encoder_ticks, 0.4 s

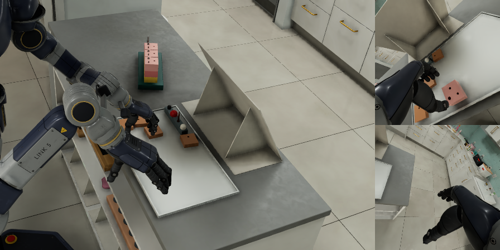R joints 71 90 -47 96 79 -98 20, 468 -364 361, 0 0 -100, 100 0 0, 96, tips 15 -12 123, 21 106 124, 4 106 125, -13 107 122, -28 104 102. L joints 34 39 -78 113 4 -109 72, 447 123 82, 0 1 -100, -91 -42 0, 66, tips 15 -7 124, 21 -87 126, 4 -87 125, -13 -88 122, -27 -88 110. Torso joints 612. Base. Camera 505 -1142 1151, 6 78 -63, 100 0 9
2856,3072,1510,3144,2953,930,2278,96,15,-12,123,21,106,124,4,106,125,-13,107,122,-28,104,102,2430,2497,1166,3335,2090,812,2865,66,15,-7,124,21,-87,126,4,-87,125,-13,-88,122,-27,-88,110,612,0,0,2048

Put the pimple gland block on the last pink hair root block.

2857,3071,1510,3145,2952,930,2278,96,15,-12,123,21,106,124,4,106,125,-13,107,122,-28,104,102,2360,2497,1178,3307,2077,790,2914,66,15,-7,124,21,-87,126,4,-87,126,-13,-87,122,-27,-89,109,612,0,0,2048
